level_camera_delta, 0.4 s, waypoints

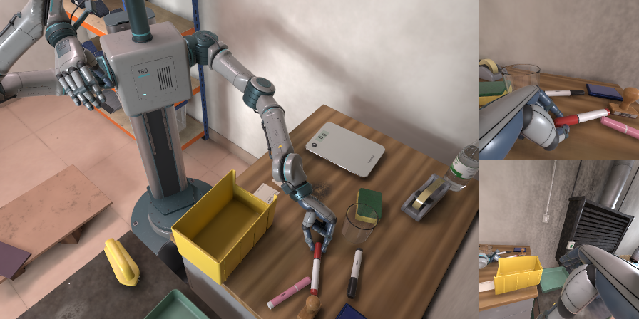R -311 486 662, 49 86 -14, 16 -24 -96, 93, tips 15 -10 122, 21 103 119, 4 105 123, -13 105 119, -28 101 98. L 209 821 445, -11 71 -69, -97 7 23, 0, tips 17 -34 121, 16 -62 122, 7 -32 70, -8 -29 63, -17 -31 56. Camera 1734, 0 74 68, 100 -1 0

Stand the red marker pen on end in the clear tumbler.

R500500500 L491501516500509501500t500489496i502511497m500500500r500500499l501500501
